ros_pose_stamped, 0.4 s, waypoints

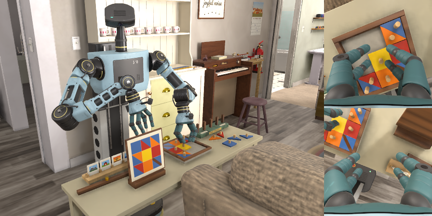R 407 -136 934, 33 14 -93, 38 -93 0, 69, tips 19 -43 131, 19 43 131, -19 43 131, -19 -43 131. L 493 58 845, 33 -15 -93, -38 -92 1, 30, tips 19 23 131, 19 -23 131, -19 -23 131, -19 23 131. Base. Camera 1298 -841 1407, -70 64 -31, 68 74 0
right_pose: {position: {x: 0.4068, y: -0.1358, z: 0.9340}, orientation: {x: -0.965, y: -0.189, z: -0.181, w: 0.036}}
right_gripper: {position: 0.0691}
right_thumb: {thumb_x: 0.0186, thumb_y: -0.0426, thumb_z: 0.1309}
right_index: {index_x: 0.0186, index_y: 0.0427, index_z: 0.1310}
right_middle: {middle_x: -0.0186, middle_y: 0.0426, middle_z: 0.1312}
right_ring: {ring_x: -0.0186, ring_y: -0.0431, ring_z: 0.1310}
left_pose: {position: {x: 0.4925, y: 0.0582, z: 0.8449}, orientation: {x: 0.964, y: -0.191, z: 0.180, w: 0.043}}
left_gripper: {position: 0.0302}
left_thumb: {thumb_x: 0.0186, thumb_y: 0.0235, thumb_z: 0.1312}
left_index: {index_x: 0.0186, index_y: -0.0230, index_z: 0.1313}
left_middle: {middle_x: -0.0186, middle_y: -0.0229, middle_z: 0.1314}
left_ring: {ring_x: -0.0186, ring_y: 0.0230, ring_z: 0.1313}
base: {forward: 0.0000, left: 0.0000, turn_left: 0.000}

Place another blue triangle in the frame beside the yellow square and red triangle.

right_pose: {position: {x: 0.4067, y: -0.1352, z: 0.9341}, orientation: {x: -0.965, y: -0.189, z: -0.181, w: 0.036}}
right_gripper: {position: 0.0693}
right_index: {index_x: 0.0186, index_y: 0.0430, index_z: 0.1306}
right_middle: {middle_x: -0.0186, middle_y: 0.0432, middle_z: 0.1308}
right_ring: {ring_x: -0.0186, ring_y: -0.0432, ring_z: 0.1309}
left_pose: {position: {x: 0.5358, y: 0.2009, z: 0.8662}, orientation: {x: 0.966, y: -0.182, z: 0.179, w: 0.037}}
left_gripper: {position: 0.0301}
left_index: {index_x: 0.0186, index_y: -0.0228, index_z: 0.1312}
left_middle: {middle_x: -0.0186, middle_y: -0.0236, middle_z: 0.1311}
left_ring: {ring_x: -0.0186, ring_y: 0.0235, ring_z: 0.1311}
base: {forward: -0.0001, left: 0.0002, turn_left: 0.000}
